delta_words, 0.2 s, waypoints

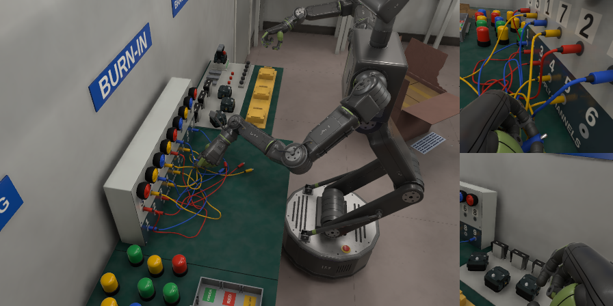R 195 793 1623, -24 82 -51, -95 -31 -4, 10, tips 18 29 106, 18 65 108, 7 43 74, -10 41 66, -21 39 59. L -127 982 1029, -67 73 13, 20 2 98, 0, tips 18 -37 106, 18 -58 108, 6 -45 63, -10 -43 56, -22 -42 51. Base. Camera 1030, 0 67 74, 100 -1 0

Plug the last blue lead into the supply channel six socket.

R right 0 tipaway 0 open 1t500500500i500500500m500500500r500499501l501500499 L right 19 up 4 away 14 tipnear 1 cw 10 tipright 4t501489494i503512493m500501502r500500500l500500500 B500500500
